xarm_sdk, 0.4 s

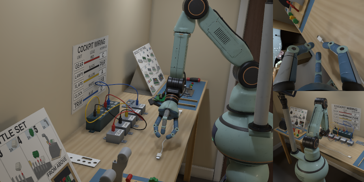R 299 267 75, 1 77 -64, 0 -64 -77, 28, tips 0 -22 147, 19 11 147, -19 11 147. Base. Camera 95 1558 636, 24 -93 -29, -96 -27 7
arm.set_servo_cartesian([298.7, 266.9, 74.8, -129.9, -0.2, -0.2])
arm.set_gripper_position(165)
arm.move_thumb(0.0, -22.2, 146.9)
arm.move_index(18.9, 10.6, 146.8)
arm.move_middle(-18.7, 10.6, 146.6)
base.move(0.0, 0.0, 0.0)

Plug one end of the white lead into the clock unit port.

arm.set_servo_cartesian([297.7, 278.0, 66.2, -130.0, -0.3, -0.3])
arm.set_gripper_position(164)
arm.move_index(19.0, 10.6, 146.8)
arm.move_middle(-19.4, 10.6, 146.6)
base.move(-0.1, 0.0, 0.0)
